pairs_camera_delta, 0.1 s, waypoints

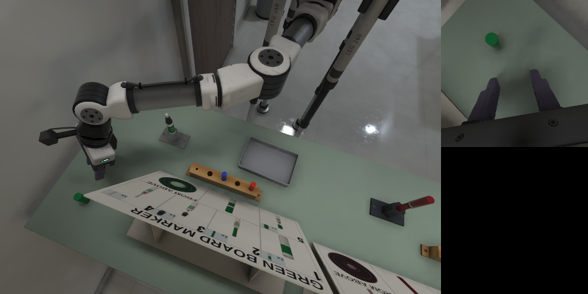R -331 55 594, -38 63 68, -59 -73 35, 44. Camera 644, 2 -45 -89

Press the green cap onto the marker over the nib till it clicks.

position x=-1 y=+2 z=+0
